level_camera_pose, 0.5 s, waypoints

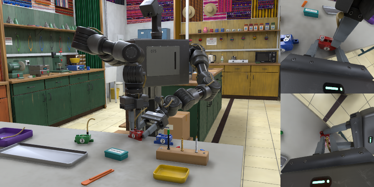R -27 298 1099, 0 100 0, 85 0 53, 17. L -9 329 1090, -68 40 -62, -68 0 74, 54. Camera 347, 0 15 99, 100 2 0
R493575525500600500585500553017 L498582523432540438432500574054

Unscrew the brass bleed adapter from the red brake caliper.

R493575525500600500600500508017 L498582523432540438432500574044
